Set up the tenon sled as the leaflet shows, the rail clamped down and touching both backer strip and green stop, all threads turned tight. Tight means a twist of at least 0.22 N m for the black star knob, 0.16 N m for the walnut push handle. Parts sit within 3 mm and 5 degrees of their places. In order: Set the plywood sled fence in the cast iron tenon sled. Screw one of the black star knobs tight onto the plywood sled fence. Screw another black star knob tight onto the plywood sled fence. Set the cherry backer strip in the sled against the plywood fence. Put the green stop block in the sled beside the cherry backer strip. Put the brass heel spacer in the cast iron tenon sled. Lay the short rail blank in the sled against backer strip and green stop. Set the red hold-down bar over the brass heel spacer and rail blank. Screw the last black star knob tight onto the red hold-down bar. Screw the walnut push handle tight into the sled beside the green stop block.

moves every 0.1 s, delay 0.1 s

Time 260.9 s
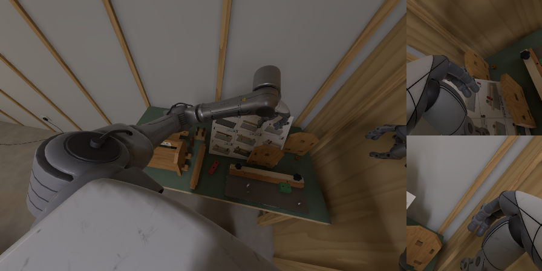C551 R639595315512591539528459587043t514521634i526581635m507581635r489543571e612622214 L559607352493599510401494486060t512487634i525411636m507411636r489457571e460600351 E533551

L441485528495489493500
L441486527495489493500
L441486527494489493500e447504492
L441486527494489494500e449503489
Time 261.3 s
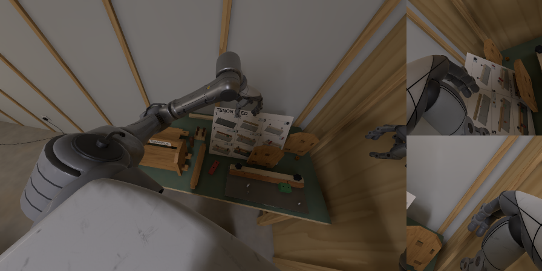C551 R639595315513591539528459587043t514521634i526581635m507581635r489543571e612622214 L536600364504600502404504471060t512487634i525411636m507411636r489457571e436602349 E533551

L442487527494489494500
L443490528495488494500
L444495530497486495500
L446502533499483496500e463505480
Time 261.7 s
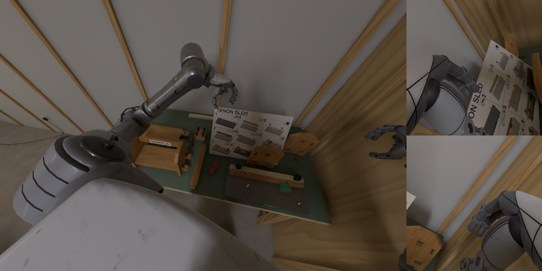C551 R639595315513591539528459587043t514521634i526581635m507581635r489543571e612622214 L512596376514599496412511455060t512487634i525411636m507411636r489457571e415603343 E533551

L449509534502481497500e470510477
L455520536506478499500e478516474
L463528536509476500500
L472535533512476500500
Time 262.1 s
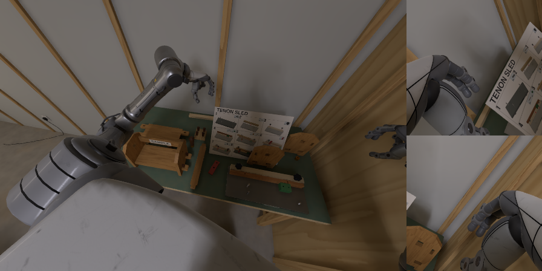C551 R639595315513591539527459587043t514521634i526581635m507581635r489543571e613622214 L494600389518598503426516435060t512487634i525411636m507411636r489457571e406607334 E533551

L480537530514478500500
L487534524513481500500
L491528518511485500500
L494519511508490500500
